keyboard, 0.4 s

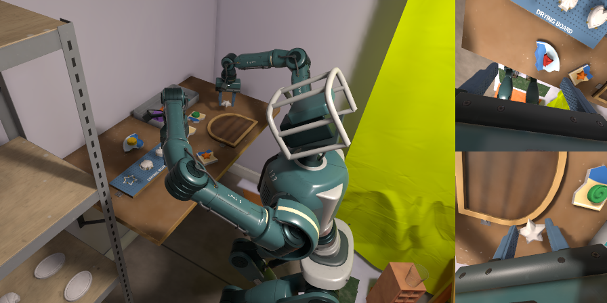R 56 844 1368, 0 100 0, -100 0 -2, 48. L -123 744 878, 0 100 0, 30 0 95, 110. Base. Camera 1765, 5 64 77, 100 -7 0

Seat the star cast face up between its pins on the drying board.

R> x4 B 0 61 13.4
